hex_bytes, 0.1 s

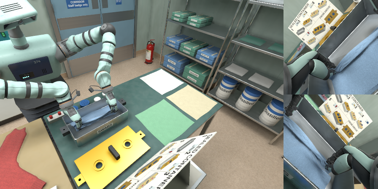R -285 647 486, 1 100 -1, 65 -1 -76, 0, tips 11 33 103, 18 41 105, 4 42 104. L -130 646 600, 1 100 -1, -65 2 76, 0, tips 11 -35 103, 20 -41 105, 4 -45 105. Base. Camera 1517, 4 65 76, 100 -6 0

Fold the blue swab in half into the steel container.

800800800800800800D647F279A80D80A89080E7F3842800800800800800800800D947FE87380D7FD7708018007BF800800800800
